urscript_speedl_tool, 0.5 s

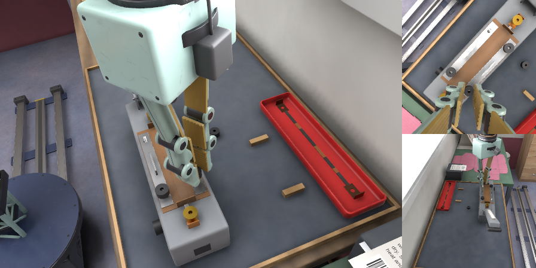R -49 343 274, -1 100 0, 57 0 82, 17. Camera 1245, -8 72 69, 99 11 0

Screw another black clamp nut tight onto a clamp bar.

speedl(in_tool([0.001, 0.000, 0.023, -0.02, -0.01, -0.02]), a=5)
rq_move(255)
